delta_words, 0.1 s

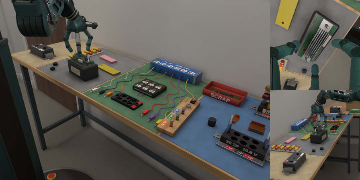R -256 343 980, 2 100 -1, -72 1 -69, 77, tips 0 -45 152, 44 25 153, -38 22 152. Base. Camera 1272, 1 49 87, 100 -2 0

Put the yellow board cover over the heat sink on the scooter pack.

R right 35 up 12 away 13 tipaway 0 open 6t500496500i499499499m495502500 B500500500
